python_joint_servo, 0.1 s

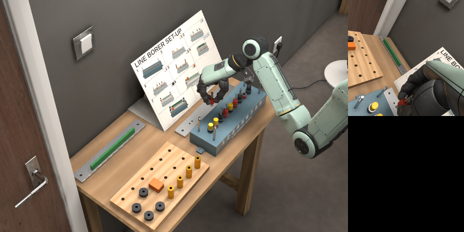R joints 25 10 117 27 -98 -36, 555 -106 187, 1 0 -100, 93 38 1, 7, tips 20 42 148, 31 69 150, 8 68 149, -14 52 68. Torso joints 721. Base. Camera 71 1035 1426, 33 -59 -73, -87 -49 0
arm.servo_j([0.435, 0.176, 2.040, 0.464, -1.718, -0.633])
arm.gripper.move(0.007)
arm.move_thumb(0.020, 0.042, 0.148)
arm.move_index(0.031, 0.069, 0.150)
arm.move_middle(0.008, 0.068, 0.149)
arm.move_ring(-0.014, 0.052, 0.068)
torso.move(0.721)
base.move(0.000, 0.000, 0.000)

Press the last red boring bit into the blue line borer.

arm.servo_j([0.551, 0.196, 2.015, 0.496, -1.750, -0.695])
arm.gripper.move(0.000)
arm.move_thumb(0.021, 0.055, 0.144)
arm.move_index(0.029, 0.061, 0.147)
arm.move_middle(0.008, 0.062, 0.147)
